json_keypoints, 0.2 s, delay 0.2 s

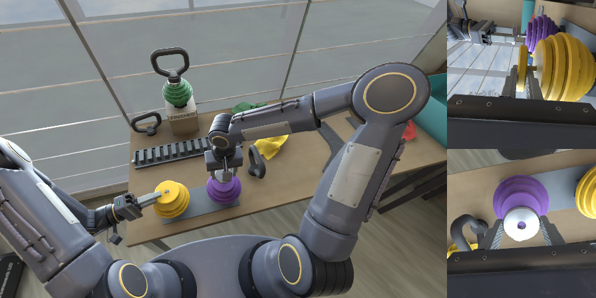R 365 -64 178, 0 0 -100, -2 100 0, 61. L 337 167 141, 26 -96 0, 0 0 -100, 14. Base. Camera 46 -11 757, 59 -10 -80, -16 -99 0
{"right": {"points": [364.8, -64.0, 297.6, 366.1, -104.3, 177.5, 364.7, -23.1, 177.7]}, "left": {"points": [305.6, 282.5, 140.7, 337.3, 166.8, 124.1, 337.3, 166.9, 158.0]}, "base": [0.0, 0.0, 0.000]}

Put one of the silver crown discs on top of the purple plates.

{"right": {"points": [364.7, -65.5, 278.6, 364.8, -99.8, 158.2, 363.6, -28.4, 159.0]}, "left": {"points": [305.6, 282.4, 140.9, 337.3, 166.6, 132.2, 337.3, 166.8, 152.2]}, "base": [0.1, 0.0, 0.000]}
